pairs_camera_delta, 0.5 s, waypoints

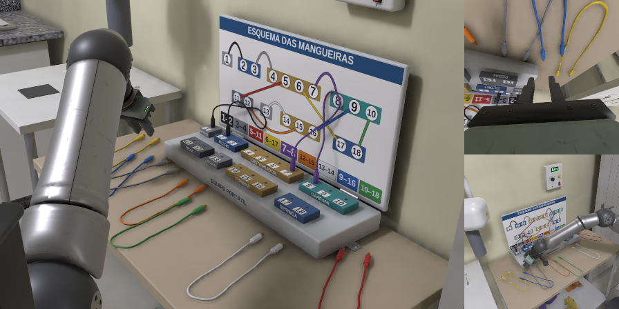R -224 -63 1363, 24 51 82, -90 -19 38, 28. Base. Camera 639, 1 -90 -43

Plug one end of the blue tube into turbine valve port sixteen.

position x=-5 y=+12 z=+8 rotation rx=+0.0 ry=+0.0 rz=+0.1 | base forward=+0 left=+0 turn_left=-0.1
